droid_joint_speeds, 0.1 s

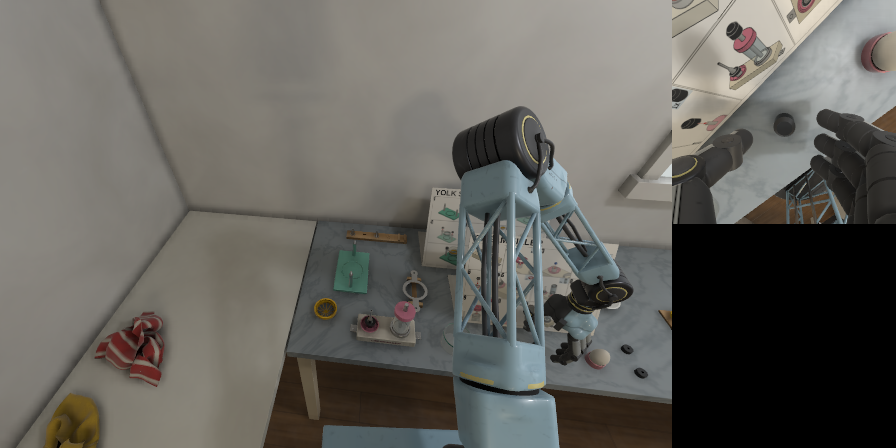R joints 2 56 -53 118 68 46 42, 464 -391 889, -1 1 -100, -79 -62 0, 70, tips 0 -48 176, 30 45 178, 0 46 178, -30 45 178. Torso joints 579. Base. Camera 22 207 1736, 73 2 -68, 3 -100 0

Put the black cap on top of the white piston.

[0.10, 0.12, 0.14, -0.05, 0.15, -0.09, -0.10, 0.64, 0.000, 0.038, 0.000, 0.000, -0.009, 0.000, 0.000, -0.034, 0.000, 0.000, -0.009, 0.000, -0.005, 0.000, 0.000, 0.00]
